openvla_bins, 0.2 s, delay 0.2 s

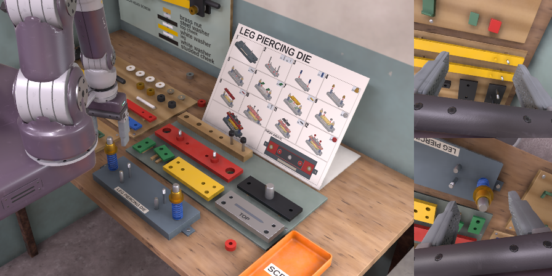R -241 -3 1343, 0 80 61, -97 -15 21, 71. L -515 -307 1667, 0 79 61, -71 -43 56, 94. Base. Camera 934, 0 -79 -61

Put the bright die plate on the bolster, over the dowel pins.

158 129 109 129 110 115 194 128 128 128 128 128 128 255 128 128 128
